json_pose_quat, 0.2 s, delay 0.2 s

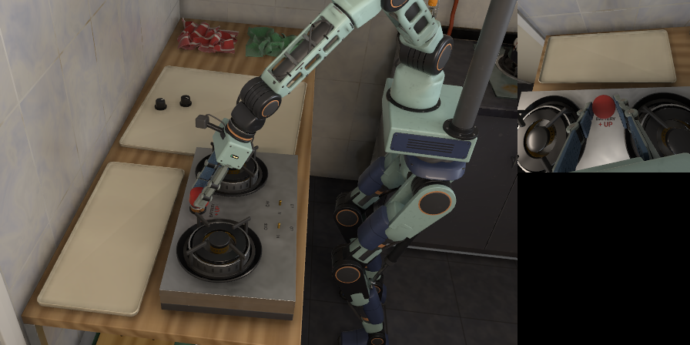R 535 425 934, 44 12 -89, 30 -95 2, 46. Base. Camera 302 1383 1785, 8 -78 -62, -99 -14 5
{"arm": {"position": [0.535, 0.425, 0.934], "rotation": [0.027, -0.961, -0.152, -0.231], "gripper": 0.046}, "base": [0.000, 0.000, 0.000]}

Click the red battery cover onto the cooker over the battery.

{"arm": {"position": [0.535, 0.425, 0.923], "gripper": 0.036}}
